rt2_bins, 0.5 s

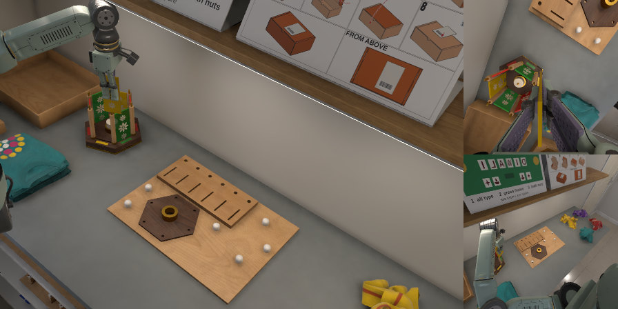R 710 138 230, 0 -1 -100, -89 -46 0, 3. Base. Camera -28 -775 1025, 63 41 -66, 61 -79 9

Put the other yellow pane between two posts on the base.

0 125 164 117 127 128 112 255 128 128 128
